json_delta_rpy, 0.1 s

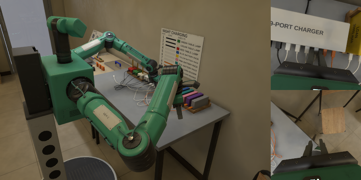R 427 -486 216, 21 -14 -97, -57 -82 0, 25. L 729 62 47, 34 1 -94, 3 -100 0, 15. Base. Camera -145 -1023 723, 47 76 -45, 85 -52 1

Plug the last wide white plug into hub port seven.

{"left": {"grip": 0.27}}
